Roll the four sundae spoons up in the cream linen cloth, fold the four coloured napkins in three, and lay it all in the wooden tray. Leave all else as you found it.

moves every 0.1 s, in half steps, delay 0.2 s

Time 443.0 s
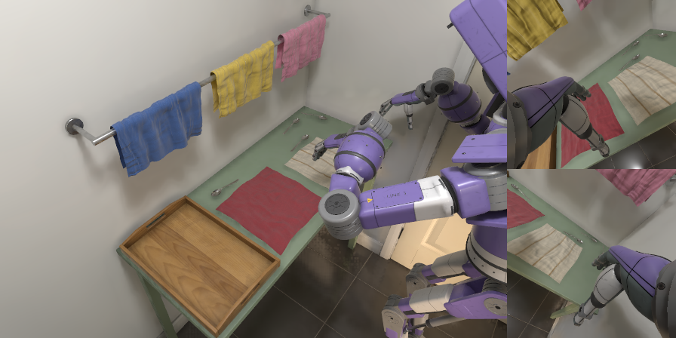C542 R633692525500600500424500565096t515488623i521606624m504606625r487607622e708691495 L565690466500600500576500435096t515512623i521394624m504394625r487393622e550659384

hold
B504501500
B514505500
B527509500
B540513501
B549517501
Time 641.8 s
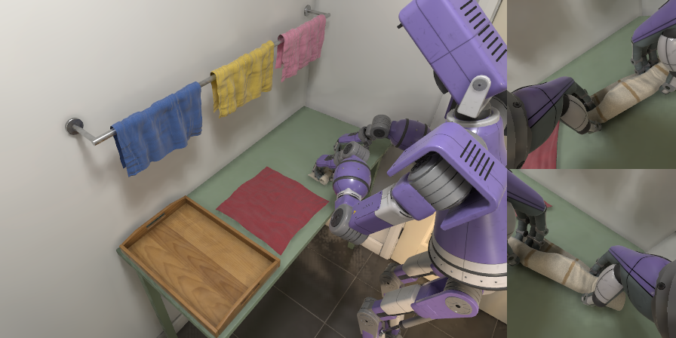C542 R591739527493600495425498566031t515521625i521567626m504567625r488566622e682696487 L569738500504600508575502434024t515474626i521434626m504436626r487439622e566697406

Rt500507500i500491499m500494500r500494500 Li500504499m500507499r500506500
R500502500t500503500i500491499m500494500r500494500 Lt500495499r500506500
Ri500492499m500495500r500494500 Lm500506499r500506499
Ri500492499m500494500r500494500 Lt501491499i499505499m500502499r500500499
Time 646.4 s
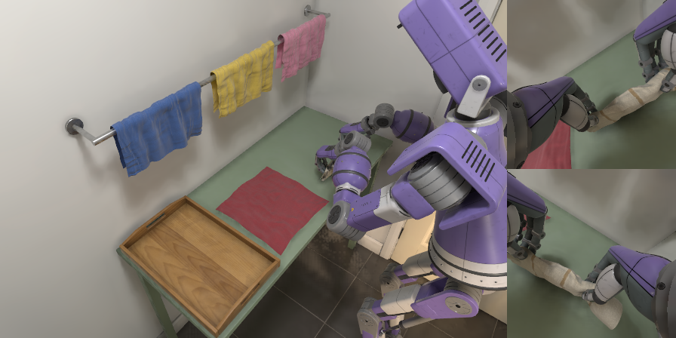C542 R590726527493600495425498566012t515525625i521552626m504552626r488547621e683694490 L568727500504600508575502434000t516462623i521448625m504450625r487453621e564695408

R484514512 L485514514t500491497e492494508
R485514514498498498500 L483514514500500498500
R483514514 L483514514
R483514514498500498500 L483514514498500498500
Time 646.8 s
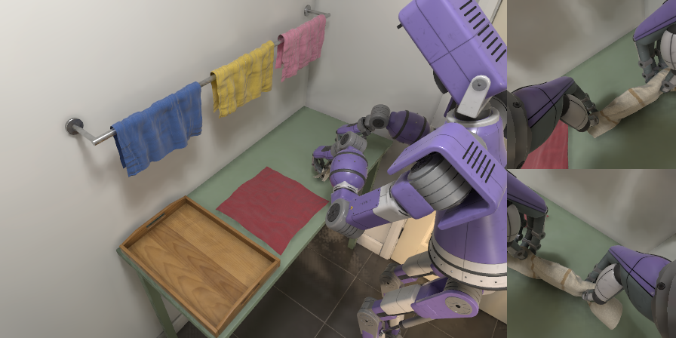C542 R588729529493600495425498566012t515525625i521552626m504552626r488547621e680695491 L565730503504600508575502434000t516462623i522448625m504450625r487453621e564695410

R483514514497500497500 L483514514497500497500
R483512516 L481514514
R483514516498500498500 L481514516498500498500
R483514514497500497500 L483514516497500497500
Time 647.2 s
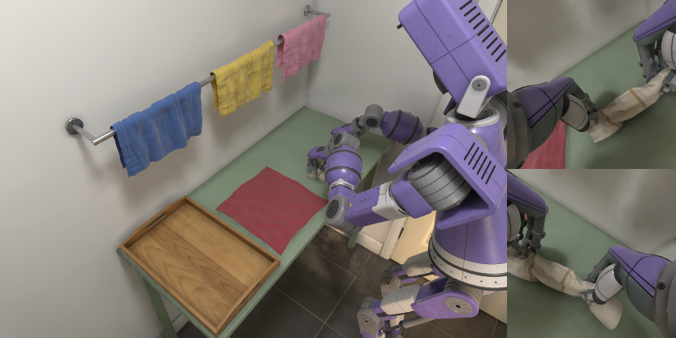C542 R584732533495600493424501565012t515525625i521552626m504552626r488547621e675695493 L561733506506600506576499434000t516462623i522448625m504450625r487453621e563693412

R481512516 L483512516
R481512516497500497500 L481512514498500498500
R481510514 L481512514497500497500
R483510514 L483510514
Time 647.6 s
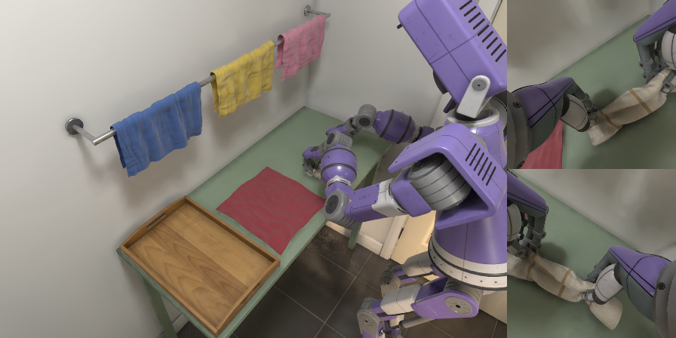C542 R580735536497600491424504565012t515525625i521552626m504552626r488547621e669695495 L557736509508600505575497434000t516462623i522448625m504450625r487453621e563692415

R486510513500502498500t502518496 L485508514
R490506510 L490506508
R493502506 L493504506
R497500503 L497502503
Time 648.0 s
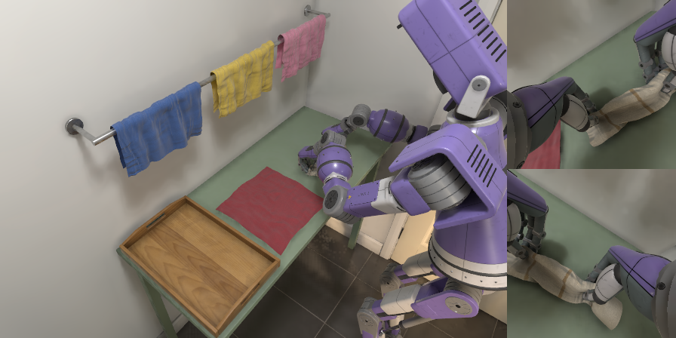C542 R577737539499599490425506566011t514526625i521552626m504552626r487548622e664695497 L554738512509599503575495435000t516462623i522448625m504450625r487453621e563690418

hold
hold
hold
hold
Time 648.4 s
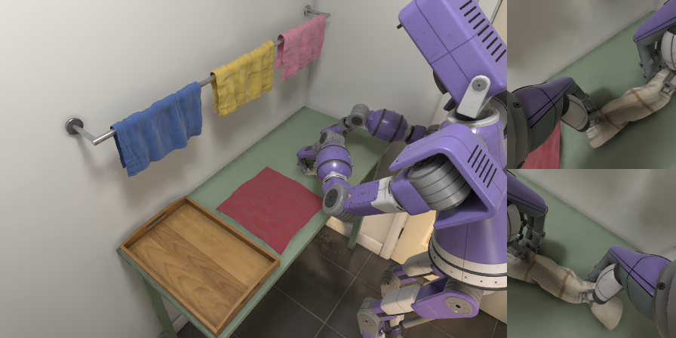C542 R576738539499599490425506566011t514526625i521552626m504552626r487547621e663694497 L553738513509599503575495435000t516462623i522448625m504450625r487453621e563689419

hold
hold
hold
hold
hold
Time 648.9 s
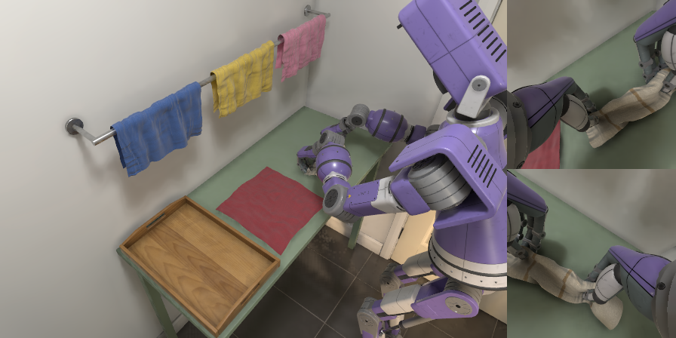C542 R576738539498599490425505566011t514526625i521552626m504552626r487547621e663695497 L553738513509599504575495435000t516462623i522448625m504450625r487453621e563689419

hold
hold
hold
hold
hold
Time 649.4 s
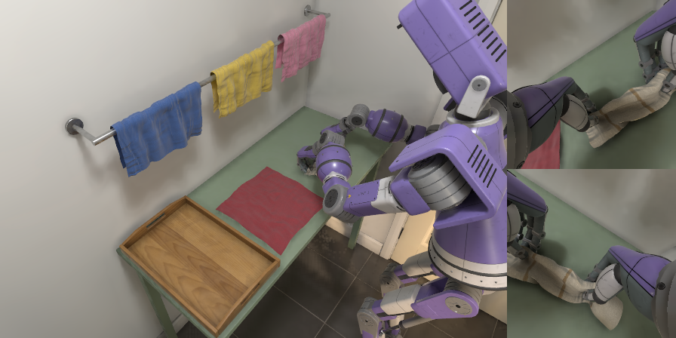C542 R576738539498599490425505566011t514526625i521552626m504552626r487547621e663695497 L553738513509599504575495435000t516462623i522448625m504450625r487453621e563689419

hold
hold
hold
hold
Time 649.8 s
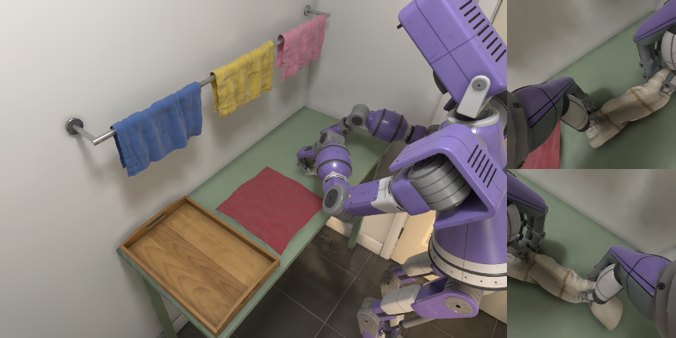C542 R576738539498599490425505566010t514527625i521552626m504552626r488547621e663695497 L553738513509599504575495435000t516462623i522448625m504450625r487453621e563689419

hold
hold
hold
hold
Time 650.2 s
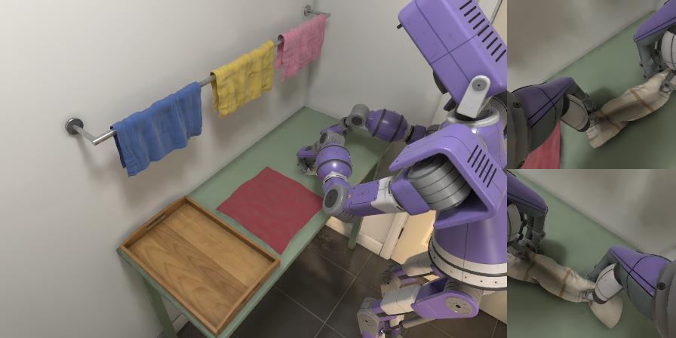C542 R576738539499599490425505566010t514527625i521552626m504552626r488547621e663695497 L553738513509599504575495435000t516462623i522448625m504450625r487453621e563689419

hold
hold
hold
hold
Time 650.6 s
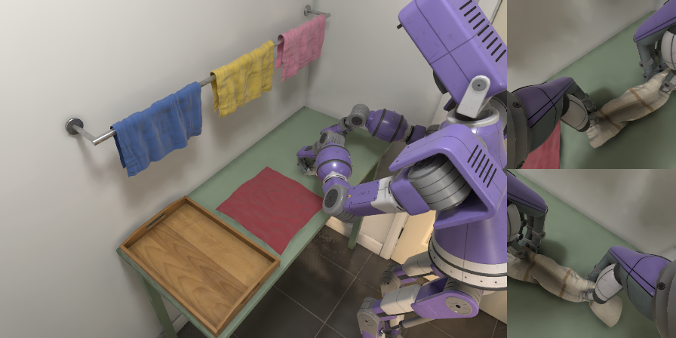C542 R576738539498599490425505566009t514528625i521552626m504552626r488547621e663695497 L553738513509599504575495435000t516462623i522448625m504450625r487453621e563689419

hold
hold
hold
hold
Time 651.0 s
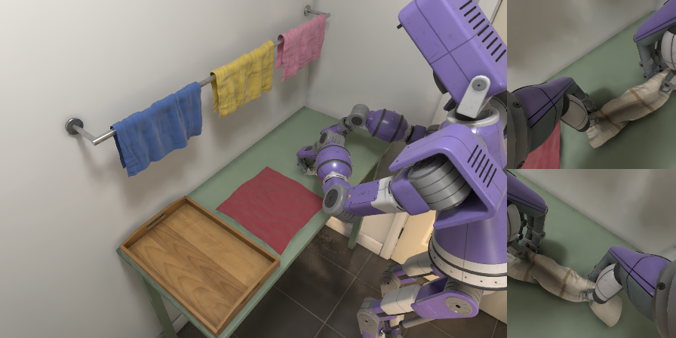C542 R576738539498599490425505566009t514528625i521552626m504552626r488547621e663695497 L553738513509599504575495435000t516462623i522448625m504450625r487453621e563689419

hold
hold
hold
hold
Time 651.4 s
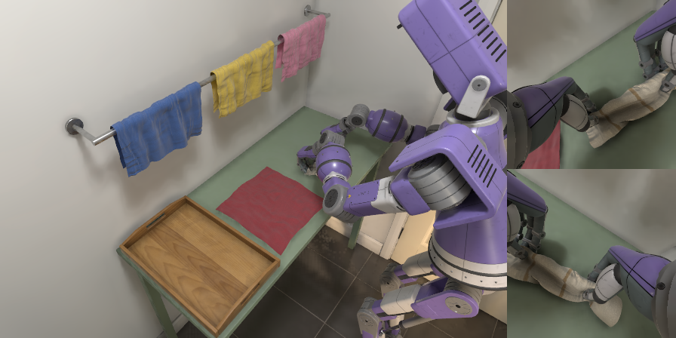C542 R576738539498599490425505566009t514528625i521552626m504552626r488547621e663695497 L553738513509599504575495435000t516462623i522448625m504450625r487453621e563689419

hold
hold
hold
hold
hold
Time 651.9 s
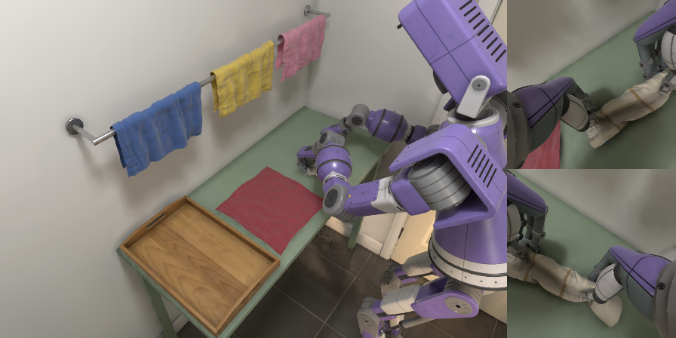C542 R576738539498599490425505566009t514528625i521552626m504552626r488547621e663695497 L553738513509599504575495435000t516462623i522448625m504450625r487453621e563689419

hold
hold
hold
hold
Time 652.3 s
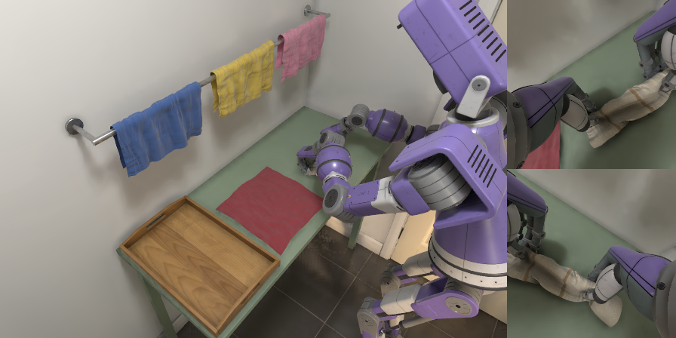C542 R576738539498599490425505566009t514528625i521552626m504552626r488547621e663695497 L553738513509599504575495435000t516462623i522448625m504450625r487453621e563689419

hold
hold
hold
hold
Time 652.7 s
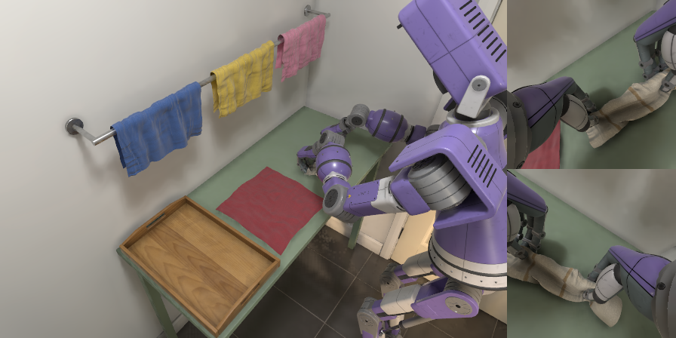C542 R576738539498599490425505566009t514528625i521552626m504552626r488547621e663695497 L553738513509599504575495435000t516462623i522448625m504450625r487453621e563689419

hold
hold
hold
hold
